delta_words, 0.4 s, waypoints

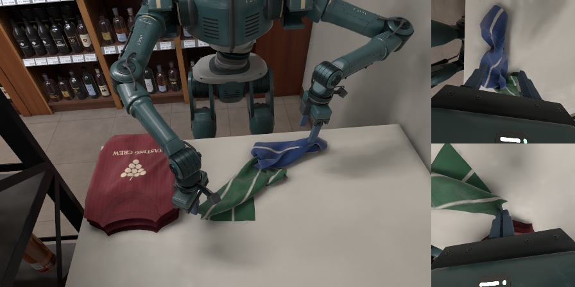R -108 796 482, 0 100 0, -45 0 -89, 3. L 252 748 730, -13 99 -6, 16 -4 -99, 67. Base. Camera 1678, -4 73 68, 100 6 0

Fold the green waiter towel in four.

R left 7 up 1 cw 2 close 3 L left 37 up 26 near 63 tipaway 1 cw 2 tipright 4 close 12 B500500500
